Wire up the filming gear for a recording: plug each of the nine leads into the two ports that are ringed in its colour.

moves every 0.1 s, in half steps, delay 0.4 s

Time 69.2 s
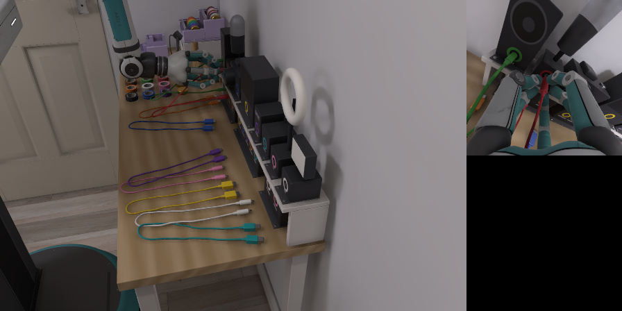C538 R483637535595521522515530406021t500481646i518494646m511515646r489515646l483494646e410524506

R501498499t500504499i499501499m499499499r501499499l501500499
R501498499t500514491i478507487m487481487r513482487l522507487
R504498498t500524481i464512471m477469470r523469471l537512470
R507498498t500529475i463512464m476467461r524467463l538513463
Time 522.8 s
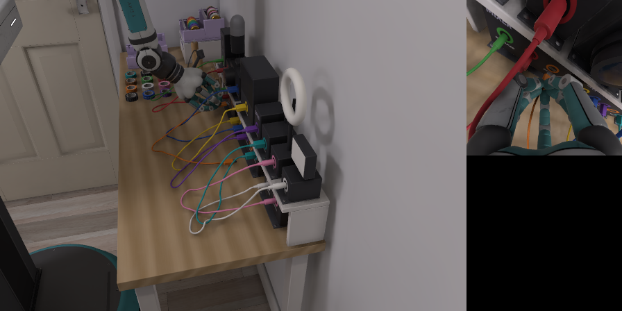C538 R484657522571569515500522402009t500487644i510496643m507510644r494511644l489495644e417516495

R504500498
R503500500
R503500497
R503500497
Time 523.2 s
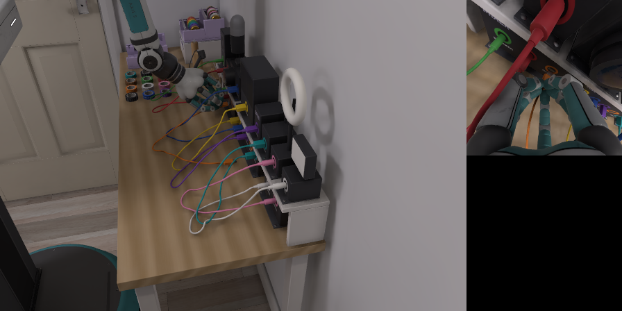C538 R485658522571569515500522402009t500487644i510496643m507510644r494511644l489495644e418517494

R503500497
R504500498
R506498500
R504492501501500496500
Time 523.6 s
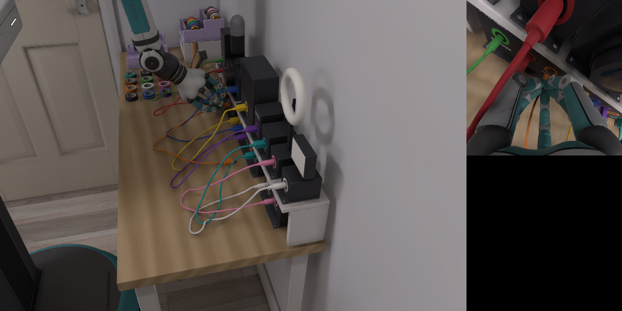C538 R486658522571569515500522402009t500487644i510496643m507510644r494511644l489495644e419517494

R504488501504500490500
R506488500505500486500t500501500m498498499r502497499l503502499
R506490500505500480500
R506492500504500477500i499501499l504502498
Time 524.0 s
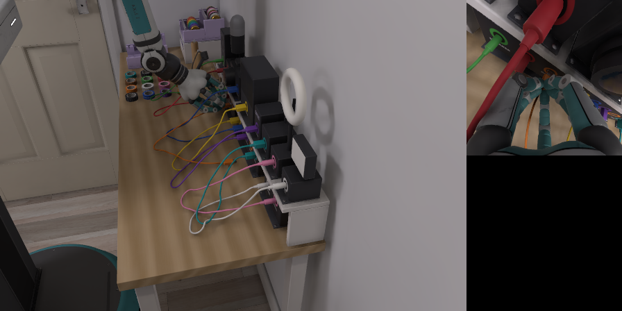C538 R487658522571569515500522402009t500487644i510496643m507510644r493511644l488495644e419518494

R504496501504500477500t500502500m499497499l505502498
R504498501506500476500t500502499i498501499r503496497
R506498500507500477500r503495497
R507496501505500486500t500502499m498497498l506502497
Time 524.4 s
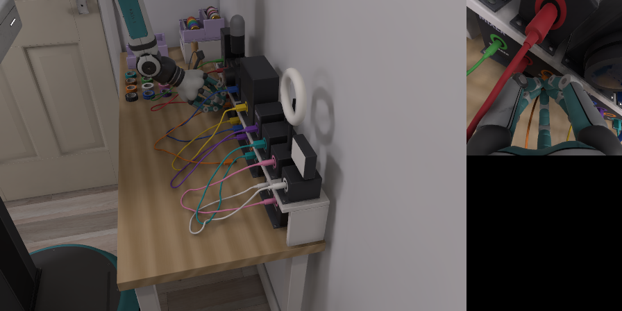C538 R487657522579558518503525403010t500487645i510496643m506510644r492511645l487495645e418521496

R507496501502500491500
hold
hold
hold
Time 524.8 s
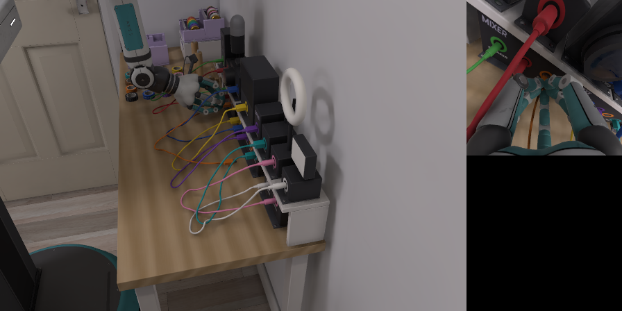C538 R486657522586547519507527404009t500488645i510497643m506509644r492511645l487495645e418527498

R511494502503500494500
R514492502502500489500
R516494503504500487500
R516496503504500487500
R516496503t500502499i497501499m498497498
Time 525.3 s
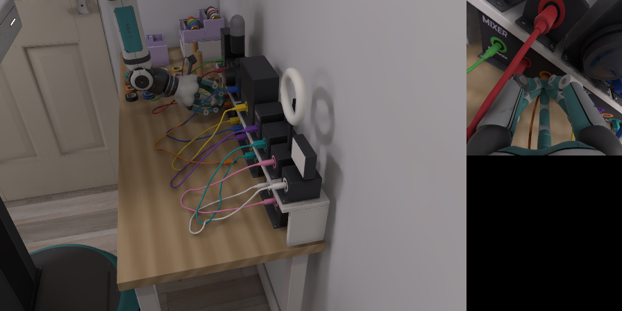C538 R486657522587546520507527404008t500488645i510497643m506509644r493511645l487495645e419528498

R520494505503500494500
R523492504r503495498
R526492504
hold
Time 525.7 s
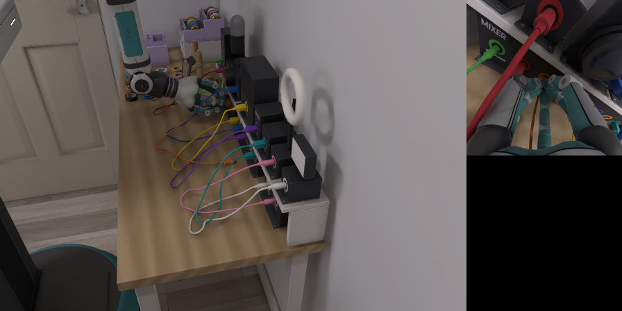C538 R487657522590539520509528404008t500488645i510497643m506509644r493511645l488495645e419532499

hold
Rr503495498
hold
R517492505i498501499m499497499r502496498l505503498
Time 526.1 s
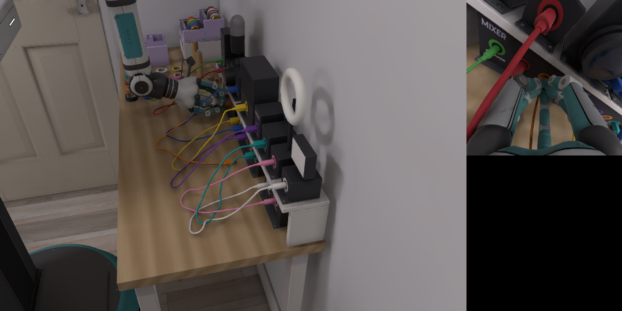C538 R487657522590539521510528405008t500488645i510497644m506509644r493511644l488494644e419532498

R504492501t500499500i502500500m501501500r500499500l501502500
R499494499t500494501i507498502m504505502r497503501l496500501
R497496497t500492502i510497503m506508503r496505502l493499502
R493496496m505506502r495506502l492498502
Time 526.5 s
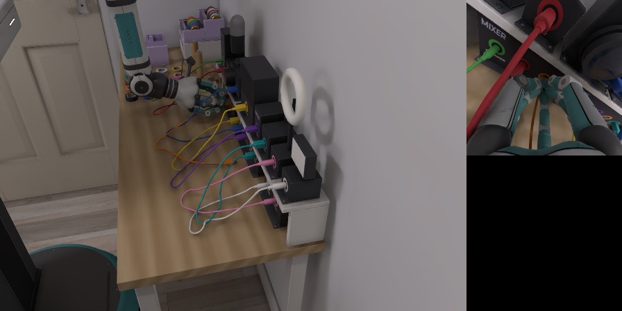C538 R487657522590539521510528405008t500488645i510497644m506509644r492511645l487495645e419532498

R486494495l493498502
R476488494r499502500l497499500
R467482492t500499500l500500499
R458480487l501500500
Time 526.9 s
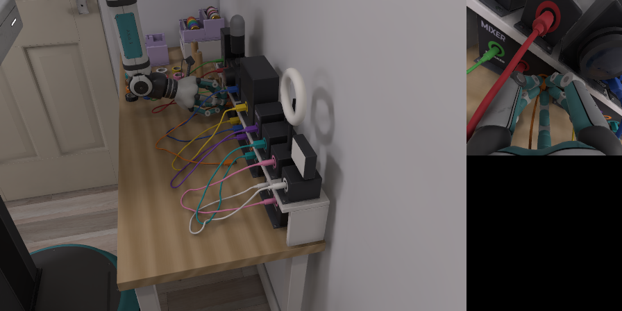C538 R487656522590538521510529405022t500481646i518494646m511516647r489516646l482494646e419532499

R450480484
R438482479500500503500
R424480474498500509500
R415478469495500517500t500504500i496501500m498497500r501497500l503501500
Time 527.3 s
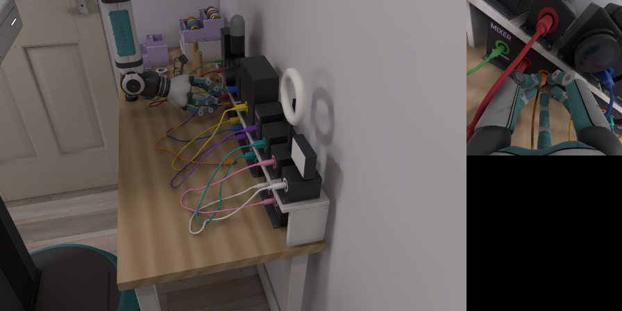C538 R480653521590538521510529405026t500479647i520494647m512517647r488517646l479493646e416528501

R412480466494500522500t500505500i495502500m497496500r502496500l505502500
R412482461494498522500t500505500i495502500m497496500l505502500
R413484454494498524500t500501499i498501499m499499499r501499499l502501499
R429488439494500524500t500504498i494502497m496495497r504495498l506502497
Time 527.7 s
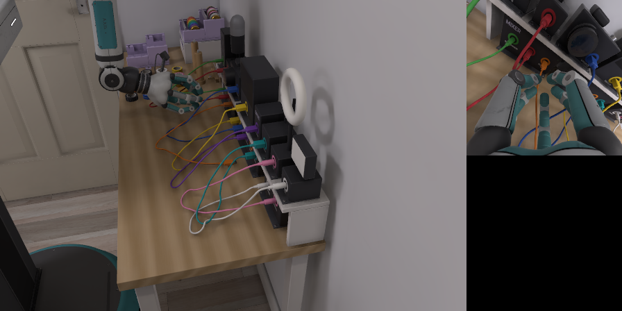C538 R464649515587545520508528404025t500480647i519494647m512516647r488517646l480493647e411520504

R455492419494500524500t500501500i499500500m499499500r501500500l502501500
R481496405494498524500t500499500i499500500m500499500l501500500
R503498401494498524500t500502499i495501498m498497498r502497498l504501498
R517500400496498523500t500500501i501500501m501501501r500499501l499500501
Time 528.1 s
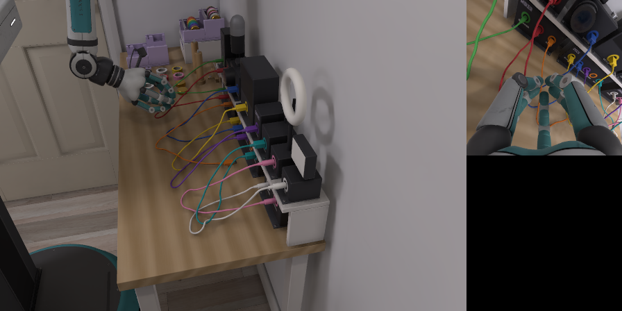C538 R445646505578560519505524403015t500485646i514496646m509512646r490513646l485495646e406508503

R520500400496498523500t500500501m501501501l499500501
R520500400497500516500
R520500400
R529506408499500501500
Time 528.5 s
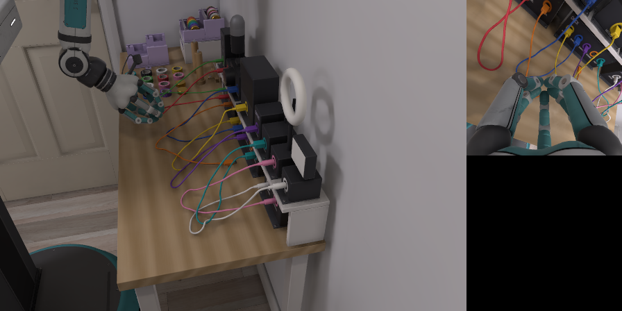C538 R445647484565574517502521402011t500486646i511496645m508510645r492511645l488496645e419500482

R547512418
R565518443
R578526476
R579528502
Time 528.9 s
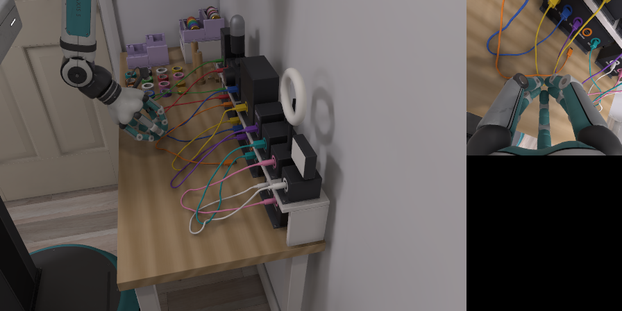C538 R450648463560579516501519402013t500485647i514496647m509512646r491512647l487496646e427498455

R573526512
R557522514t500497500i503499500m502503500r498503500l496499500
R545516513t500494500i506498500m504505500r497505500l493498500
R527510508l494498500
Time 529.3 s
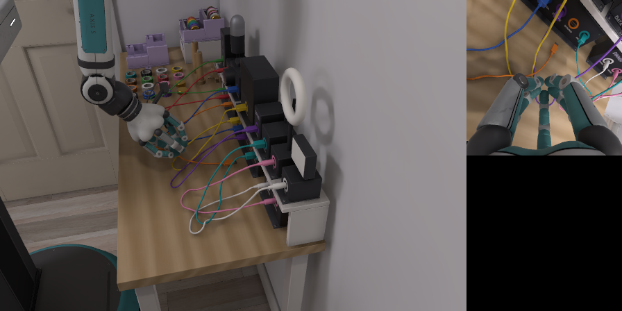C538 R466653456560579516501519402013t500485647i514496647m509512646r491512647l487496646e430502446

R510502504r498503500
hold
hold
hold
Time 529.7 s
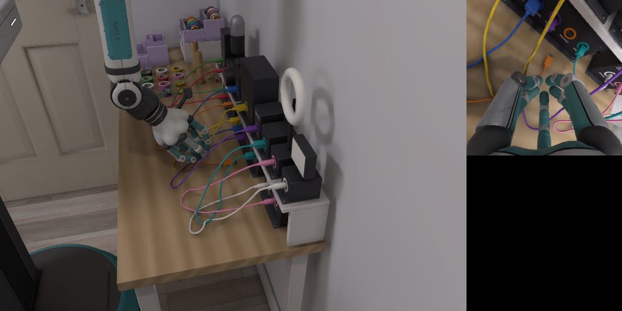C538 R477658459560579515500519402023t500480647i518494647m512515646r489516647l481494646e432507448

hold
R514504502
R529510507501498499500
R539514511
R543516512501496499500
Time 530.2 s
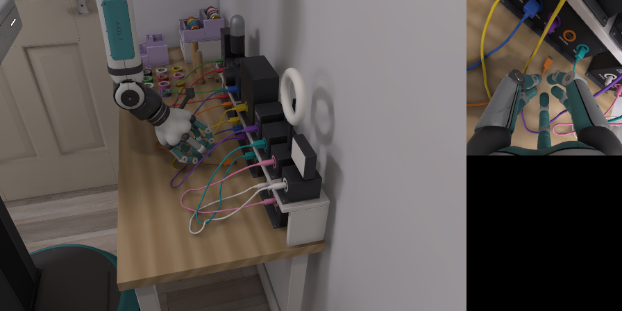C538 R477657459560579515500519402025t500479647i520494647m513517646r488517647l480494646e432507448

R537520512
R530520508
R520520505
R511518502
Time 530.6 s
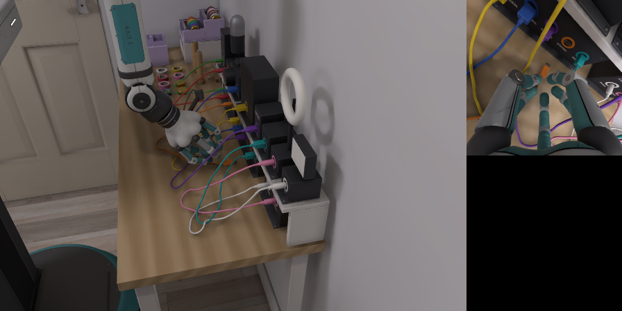C538 R485661461560578517502520402026t500479647i520494647m513517646r488517647l480494646e434511449

R504514501
R500506500t500502500i498500499m499500500r501499500l501500500
Rt500502499i496501498m498498499r502497499l503501499
R496502499t500505498i492502497m496495497r504494497l507502497
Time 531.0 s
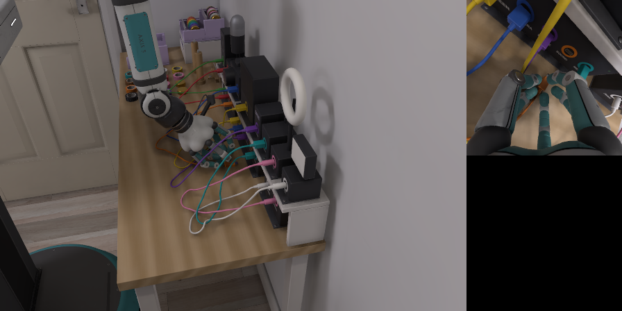C538 R490666463560578518503520402026t500479647i520494647m513517646r488517647l480494646e436516450

R497502497t500501500i500500501m500500501r500499500l501500500
R497502497t500503501i499501501m499499501r501498501l502501501
R496500499i499500502m499499502l501501502
R496500499t500501500i498501500m499499500r501499500l501500500
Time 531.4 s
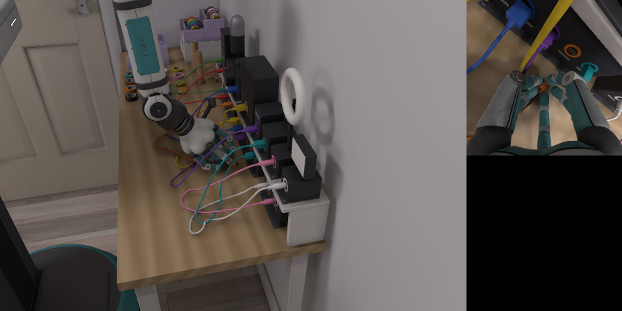C538 R491667463560578518503520402022t500481646i517494646m511516646r489515646l482494646e436517450

Rt500505498i492502497m496494497r504494497l507502497
Rt500501500i499500500m499498500r501499500l501500500
hold
Rl499501501
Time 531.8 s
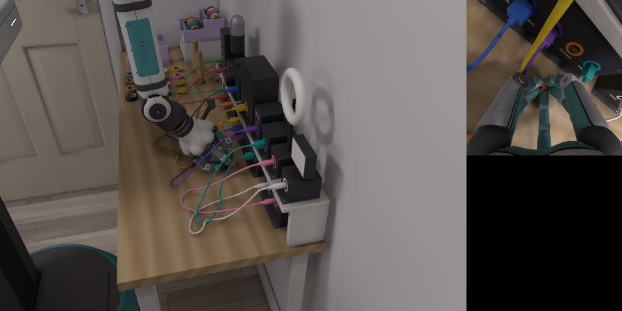C538 R490668463560578518503520402017t500484647i515495647m510514647r490513647l484495647e436518450

hold
R499498499500500497500i501500500
R497498497501500496500
R497496497501500493500
